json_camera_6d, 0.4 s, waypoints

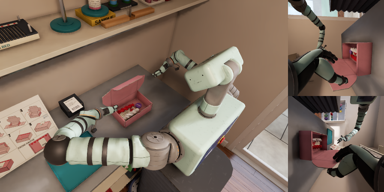R 72 -152 1243, -76 33 56, -35 51 -79, 31, tips 13 18 104, 18 61 105, 3 61 105. L -203 80 1038, -17 -4 98, -94 30 -15, 58, tips 13 -4 105, 18 -74 105, 3 -75 106. Base. Camera 1017, 10 -67 -73
{"right": {"position": [0.072, -0.152, 1.243], "rotation": [0.541, 0.796, 0.271, -0.354, 0.508, -0.786], "gripper": 0.031, "thumb": [0.013, 0.018, 0.104], "index": [0.018, 0.061, 0.105], "middle": [0.003, 0.061, 0.105]}, "left": {"position": [-0.203, 0.080, 1.038], "rotation": [0.293, 0.952, 0.092, -0.941, 0.304, -0.146], "gripper": 0.058, "thumb": [0.013, -0.004, 0.105], "index": [0.018, -0.074, 0.105], "middle": [0.003, -0.075, 0.106]}, "base": [0.000, 0.000, 0.000]}

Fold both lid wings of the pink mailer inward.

{"right": {"position": [0.047, -0.163, 1.247], "rotation": [0.540, 0.611, 0.579, -0.021, 0.697, -0.716], "gripper": 0.031, "thumb": [0.013, 0.017, 0.104], "index": [0.018, 0.062, 0.105], "middle": [0.003, 0.061, 0.105]}, "left": {"position": [-0.251, 0.039, 1.020], "rotation": [-0.066, 0.989, 0.135, -0.998, -0.065, -0.008], "gripper": 0.059, "thumb": [0.013, -0.003, 0.105], "index": [0.018, -0.074, 0.105], "middle": [0.003, -0.074, 0.106]}, "base": [0.000, 0.000, 0.000]}
